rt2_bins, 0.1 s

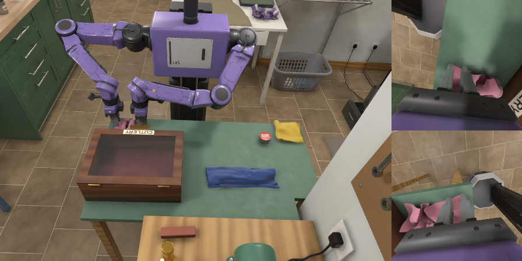R 311 -328 14, 0 0 -100, -100 -1 0, 21. L 320 -202 14, 0 -1 -100, 100 7 0, 20. Base. Camera 1200 9 931, -68 2 -73, -1 100 4

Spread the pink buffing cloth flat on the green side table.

0 128 128 128 128 128 128 212 129 128 128 126 127 128 211 128 128 128
